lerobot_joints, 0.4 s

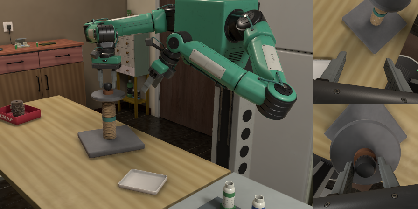R joints 80 31 -81 106 -97 96 29, 541 -90 261, -1 0 -100, 71 -70 -1, 43. L joints 47 49 -44 131 -107 81 4, 480 133 297, 24 -50 -83, -90 -44 1, 67. Torso joints 735. Base. Camera 1204 1216 659, -54 -78 -32, -82 57 0
{"right_j1.pos": 79.5, "right_j2.pos": 31.0, "right_j3.pos": -80.6, "right_j4.pos": 106.1, "right_j5.pos": -97.3, "right_j6.pos": 96.3, "right_j7.pos": 28.8, "right_grip.pos": 39, "left_j1.pos": 47.0, "left_j2.pos": 48.7, "left_j3.pos": -43.7, "left_j4.pos": 131.1, "left_j5.pos": -106.7, "left_j6.pos": 81.4, "left_j7.pos": 4.0, "left_grip.pos": 61, "t1.pos": 734.6, "forward.pos": 0.0, "left.pos": 0.0, "turn_left.pos": 0.0}

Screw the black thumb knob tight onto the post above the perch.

{"right_j1.pos": 80.8, "right_j2.pos": 31.2, "right_j3.pos": -82.1, "right_j4.pos": 106.1, "right_j5.pos": -96.4, "right_j6.pos": 95.0, "right_j7.pos": -22.7, "right_grip.pos": 39, "left_j1.pos": 47.0, "left_j2.pos": 48.7, "left_j3.pos": -43.7, "left_j4.pos": 131.1, "left_j5.pos": -106.7, "left_j6.pos": 81.4, "left_j7.pos": 4.0, "left_grip.pos": 61, "t1.pos": 734.6, "forward.pos": 0.0, "left.pos": -0.1, "turn_left.pos": 0.0}
